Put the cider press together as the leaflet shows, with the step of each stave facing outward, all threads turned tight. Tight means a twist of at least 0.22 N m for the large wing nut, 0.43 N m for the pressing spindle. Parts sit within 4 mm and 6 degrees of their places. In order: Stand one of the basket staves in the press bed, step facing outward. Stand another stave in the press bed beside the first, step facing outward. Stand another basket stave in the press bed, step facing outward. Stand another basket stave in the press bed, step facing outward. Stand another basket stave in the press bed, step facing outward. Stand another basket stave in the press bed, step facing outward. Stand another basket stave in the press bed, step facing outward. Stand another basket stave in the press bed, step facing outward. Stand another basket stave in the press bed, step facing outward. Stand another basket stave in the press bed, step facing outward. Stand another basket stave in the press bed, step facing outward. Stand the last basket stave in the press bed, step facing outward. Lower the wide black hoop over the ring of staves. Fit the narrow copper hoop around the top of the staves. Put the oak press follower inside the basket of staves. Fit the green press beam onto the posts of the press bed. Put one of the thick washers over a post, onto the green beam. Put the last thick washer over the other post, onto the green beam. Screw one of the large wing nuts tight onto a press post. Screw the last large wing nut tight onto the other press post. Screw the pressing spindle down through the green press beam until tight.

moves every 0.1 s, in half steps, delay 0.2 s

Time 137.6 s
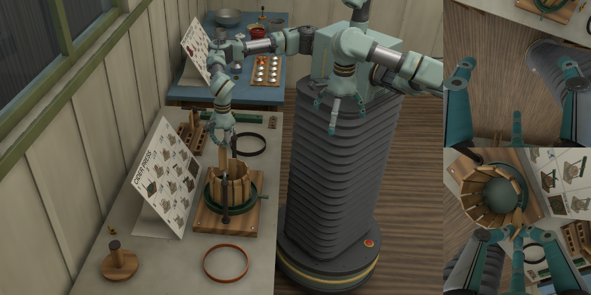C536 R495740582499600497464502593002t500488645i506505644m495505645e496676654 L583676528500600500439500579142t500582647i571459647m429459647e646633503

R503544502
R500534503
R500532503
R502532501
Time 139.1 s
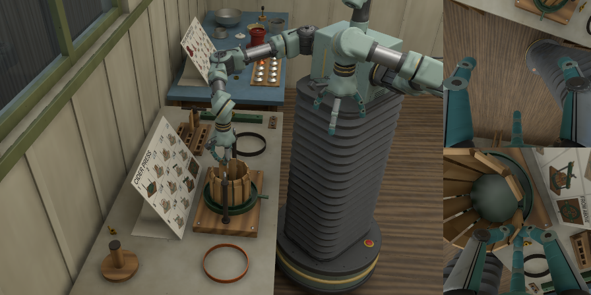C536 R495758582498600497464502593004t500486646i507506644m495506645e497688653 L583676528500600500439500579142t500582647i571459647m429459647e646633503

R502406501t500488500i511506501m487506501
R503388502t500490500i512506502m486506501e494440501
R500376507500498500500t500494500i510504502e494430501
R496372517500492500500i506502501e497426505
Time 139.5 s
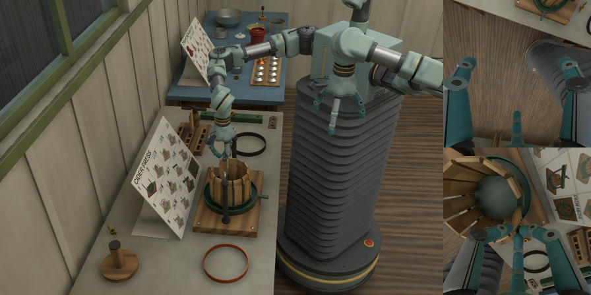C536 R495750582498600497464502593016t500480646i511508644m490508645e497683654 L583676528500600500439500579142t500582647i571459647m429459647e646633503

R487382540503482500500m497501501
R479400564503474500500
R470438591501468498500m499500500
R463476611501468498500
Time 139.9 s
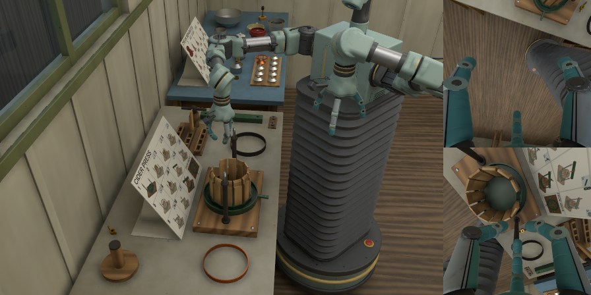C536 R494728584498600497460502592034t500474646i521513646m479513646e496670657 L583676528500600500439500579142t500582647i571459647m429459647e646633503

R458508622500468500500
R458524622500468500500
R458532622501468498500
R458536619503468500500
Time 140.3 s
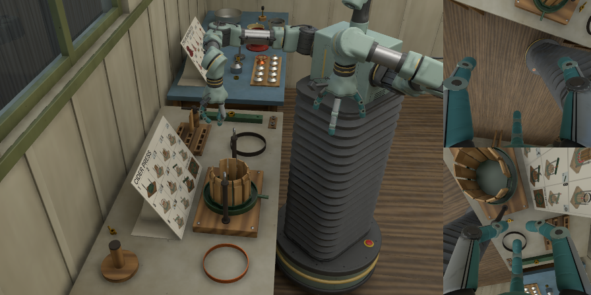C536 R488721601499600497443502582035t500474646i522513646m478513646e495664674 L583676528500600500439500579142t500582647i571459647m429459647e646633503

R459536618503468500500
R459536618502468501500
R460534619500468500500
R460536619500468500500
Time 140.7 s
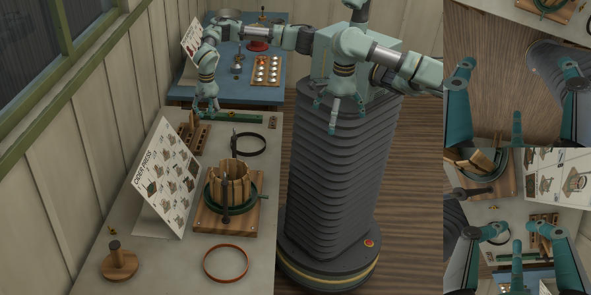C536 R480728623500600498428501569035t500474646i522513646m478513646e497667693 L583675528500600500439500579142t500582647i571459647m429459647e646633503

R460536619502468501500
R460536619502468501500
R459534618502468501500
R459534618502470501500
